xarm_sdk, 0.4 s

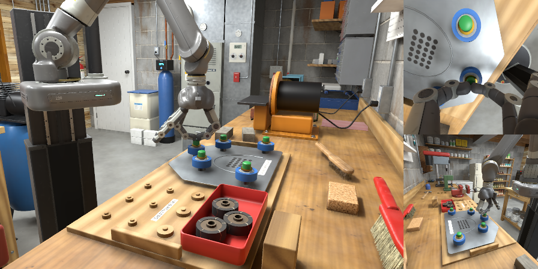R 407 308 982, 0 1 -100, -59 -81 -1, 0, tips 0 -11 156, 30 125 157, 0 10 157, -30 124 157. Camera 1115 -222 1234, -76 59 -26, 61 79 1
arm.set_servo_cartesian([406.7, 308.3, 981.7, -179.4, 0.1, -36.2])
arm.set_gripper_position(0)
arm.move_thumb(0.0, -11.5, 155.5)
arm.move_index(30.3, 124.8, 157.0)
arm.move_middle(0.0, 9.5, 157.2)
arm.move_ring(-30.3, 124.2, 157.4)

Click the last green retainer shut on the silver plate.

arm.set_servo_cartesian([404.9, 306.2, 969.0, -180.1, 0.2, -36.2])
arm.move_thumb(0.0, -8.7, 154.6)
arm.move_index(30.3, 122.8, 158.5)
arm.move_middle(0.0, 3.1, 154.6)
arm.move_ring(-30.3, 121.8, 159.2)
